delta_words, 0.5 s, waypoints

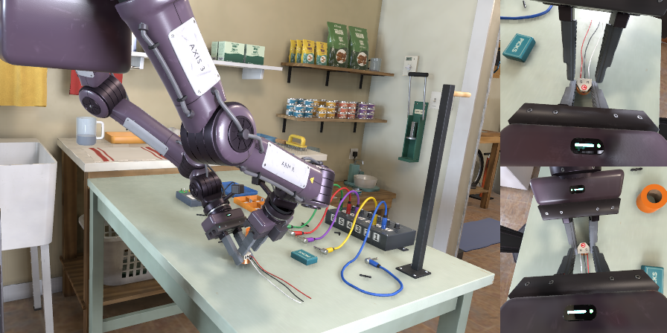R 32 399 961, -39 85 34, 66 0 75, 33. L 20 430 972, 54 69 -48, -66 -1 -75, 28. Base. Camera 448, 2 20 98, 100 -8 0

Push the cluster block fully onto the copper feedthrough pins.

R down 11 tipaway 0 L right 0 close 28 B500500500
